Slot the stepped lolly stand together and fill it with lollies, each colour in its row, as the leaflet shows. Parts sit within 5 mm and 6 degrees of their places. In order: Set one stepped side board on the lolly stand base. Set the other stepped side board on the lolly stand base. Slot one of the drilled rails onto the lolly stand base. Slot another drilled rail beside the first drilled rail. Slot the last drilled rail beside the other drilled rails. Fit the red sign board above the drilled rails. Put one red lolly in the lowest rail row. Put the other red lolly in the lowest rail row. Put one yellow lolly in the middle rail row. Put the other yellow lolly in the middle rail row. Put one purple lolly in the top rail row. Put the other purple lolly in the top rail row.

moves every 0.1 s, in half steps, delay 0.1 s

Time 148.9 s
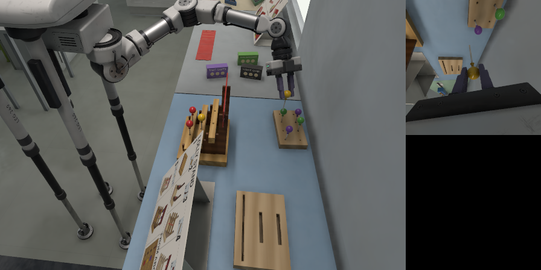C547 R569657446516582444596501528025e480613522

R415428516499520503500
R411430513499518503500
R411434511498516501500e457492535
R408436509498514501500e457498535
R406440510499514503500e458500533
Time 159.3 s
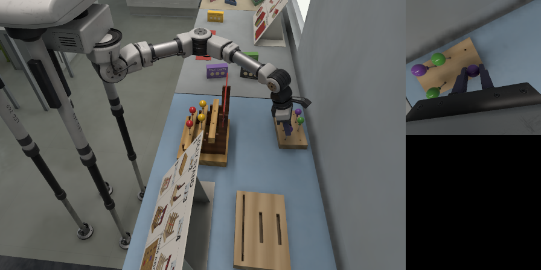C547 R580700444532594490472500404026e494639509

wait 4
R500480500
R500460500
R496442499
R489432499500498500500
R474418498500496500500
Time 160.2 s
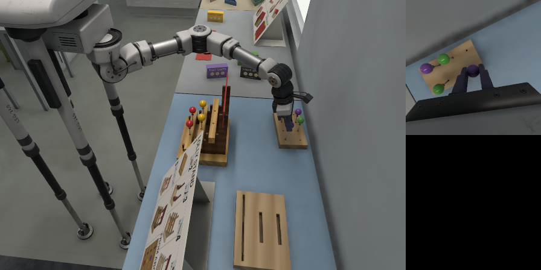C547 R580693444532594490472500404025e493635509

R456410496500496500500
R443410494499494498500
R437412494497492499500
R437412494497492499500
R437412494500492500500
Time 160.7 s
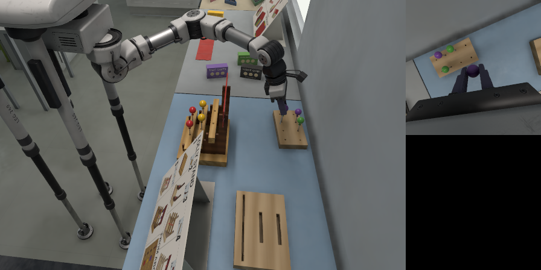C547 R571673443534594491476500403025e488622514

R434414492500492500500e475454515
R432416491500492500500
R430418492500494500500
R425422491500494500500
R421424490e485484511
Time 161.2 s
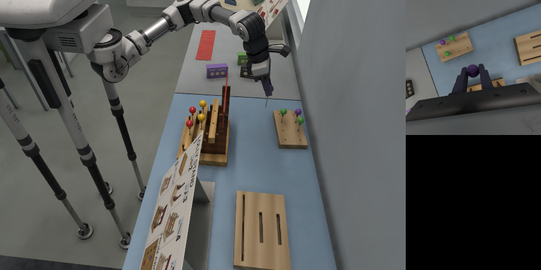C547 R551648441536593493483499401025e481609518

R419426491498496501500e489492510
R417434492498496501500e482478508
R413440491500494500500e475464506
R406456489500494500500
R401482488500496500500
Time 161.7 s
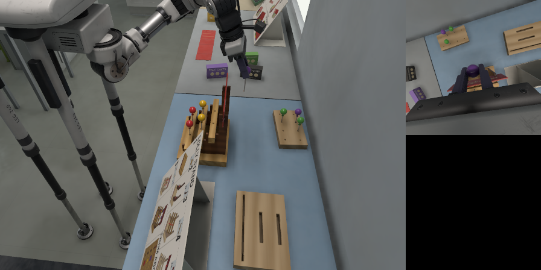C547 R530629439537593494488499401025e476602521

R412526489500496500500
R428564492
R452590495
R469600496
R482598497
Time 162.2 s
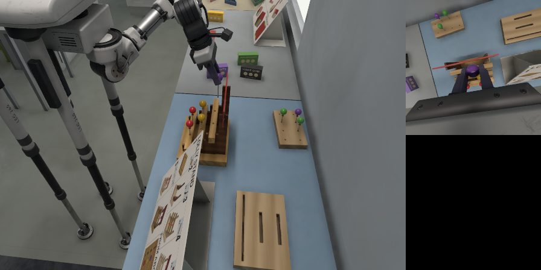C547 R509638436538592496491499400025e472602525

R491590499
R496574499
R498558501500498500500
R500536500
R500518500
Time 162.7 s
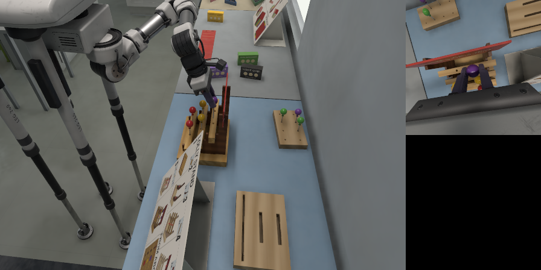C547 R507659436538593496491499400025e474609527

R500506500
R500502500
hold
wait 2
R500502500
R501506502
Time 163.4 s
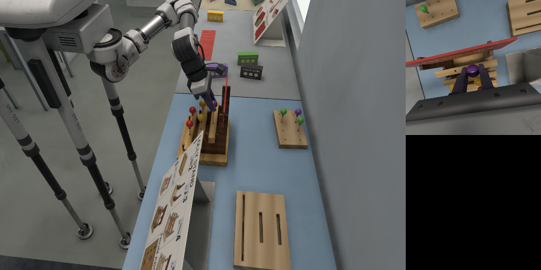C547 R507662436538593496492499400025e474610527

R501510502
R501510502499500498500
R500510500
R500510500
R500510500
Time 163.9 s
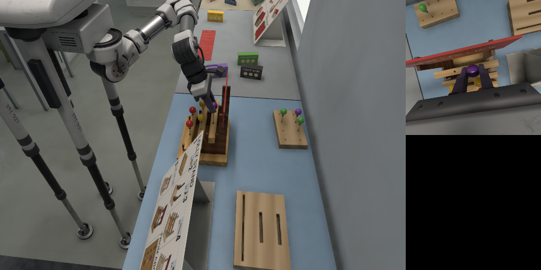C547 R507664436538592496492499400025e474611528

R500510500
R500510500
R500512500
R500512500
R500510500
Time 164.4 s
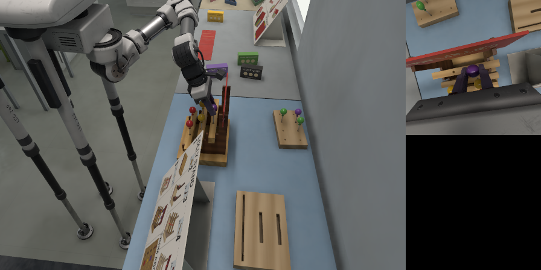C547 R507667436538592496491499400025e475612528

R500508500
R500510500
R500508500
R500500500
hold
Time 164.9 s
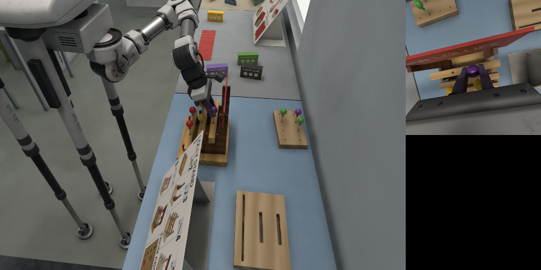C547 R507669436539592496491499400025e475613528

hold
hold
hold
hold
R500500500500500500519
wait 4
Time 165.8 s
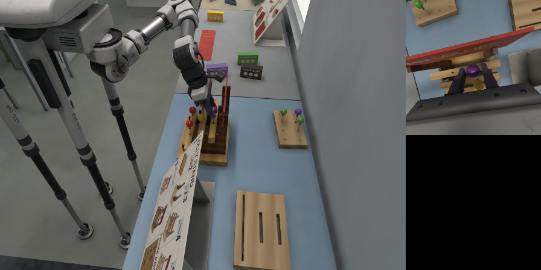C547 R507669436538592496491499400044e475613528

hold
hold
R500488500
R500466500
R503438501
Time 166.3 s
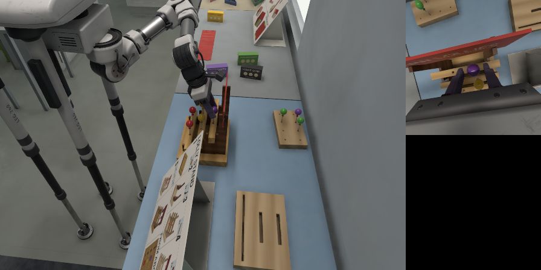C547 R507667436538592496491499400044e475613528

R507412502
R521402508
R543404515501500502500
R568428526
R589460534
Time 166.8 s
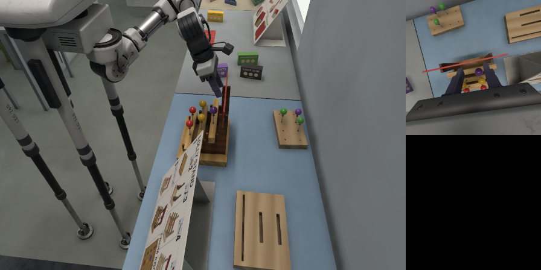C547 R513644438538593496492499400044e472605527

R603494537500498500500
R606518539
R604534539501498502500
R601542538
R599550537502498499500
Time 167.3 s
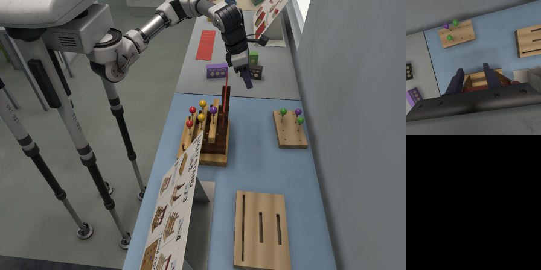C547 R540646448536593496493499400044e474610527

R596556536502498499500
R594562534500496500500
R591568533500496500500
R588570532
R587570532500498500500
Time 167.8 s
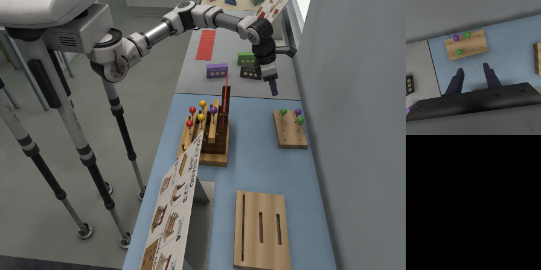C547 R562660457535594497495499400044e481619524

R589568534500498500500
R589568534502498499500
R588568532502498499500
R586566530500498500500
R571560525500498500500
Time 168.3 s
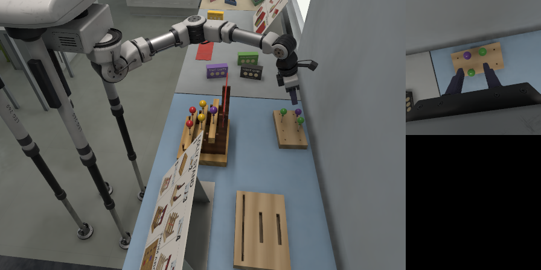C547 R585678466533594498496500400044e489629515

R550554517
R528538510
R511524503
R504512499
hold
